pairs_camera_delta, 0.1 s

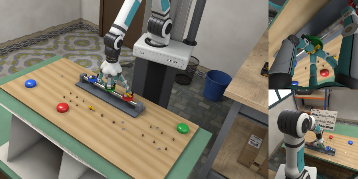R -125 -20 1245, -12 80 59, -62 40 -67, 9, tips 0 -12 132, 94 -31 143, 8 10 132, -8 10 132, -94 -30 142. Base. Camera 812, 12 -80 -58

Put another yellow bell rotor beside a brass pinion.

position x=+0 y=+1 z=+0 rotation rx=-0.1 ry=-0.1 rz=+0.0 grip=-9 thumb thumb_x=+0 thumb_y=+3 thumb_z=-2 index index_x=+0 index_y=-1 index_z=+0 middle middle_x=-2 middle_y=-2 middle_z=-1 ring ring_x=+1 ring_y=-3 ring_z=-2 little little_x=+0 little_y=+0 little_z=+0 | base forward=+0 left=+0 turn_left=+0.0
